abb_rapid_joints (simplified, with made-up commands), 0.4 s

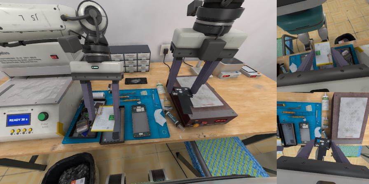R joints 147 39 -120 113 -48 85 69, 359 -170 205, 0 0 -100, -15 -99 0, 70. L joints 113 25 -101 97 -43 100 -113, 313 89 150, -48 5 -87, 8 100 1, 67. Torso joints 197. Base. Head -5 46. Camera 150 -7 417, 70 -6 -72, -9 -100 0
T_ROB_R: MoveAbsJ [146.6,39.0,-119.9,113.0,-48.1,85.1,68.7], v10, fine, tool0;
T_ROB_R: g_MoveTo 69.6;
T_ROB_L: MoveAbsJ [113.5,24.7,-100.5,97.0,-42.6,99.6,-113.2], v10, fine, tool0;
T_ROB_L: g_MoveTo 67.0;
Set_torso [197.0];
Set_base [0.0,0.0,0.0];
Set_head [-4.9,45.8];

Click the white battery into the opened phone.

T_ROB_R: MoveAbsJ [146.6,39.1,-119.9,113.0,-48.1,85.1,68.7], v10, fine, tool0;
T_ROB_R: g_MoveTo 66.5;
T_ROB_L: MoveAbsJ [106.2,11.1,-102.7,85.5,-46.4,91.8,-110.9], v300, fine, tool0;
T_ROB_L: g_MoveTo 64.4;
Set_base [-0.1,0.0,0.0];
